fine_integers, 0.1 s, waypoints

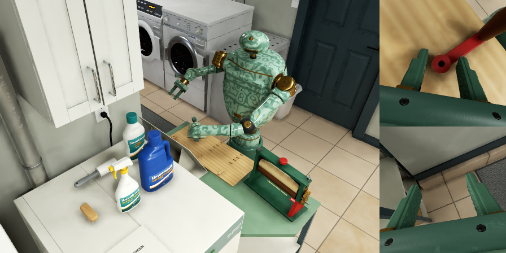R 240 -531 875, 74 -16 -65, -21 -98 1, 62. L 412 -113 831, -49 -42 -77, -66 75 1, 40. Base. Camera 1533 926 2098, -56 -55 -61, -71 71 1
23966,-53097,87511,27561,-2877,12676,6190,41219,-11278,83136,8688,-23128,3047,3954,0,0,0

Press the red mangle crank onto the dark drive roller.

23964,-53048,87544,27560,-2875,12676,6190,41163,-11361,83228,8619,-23217,3067,0,1,-28,0
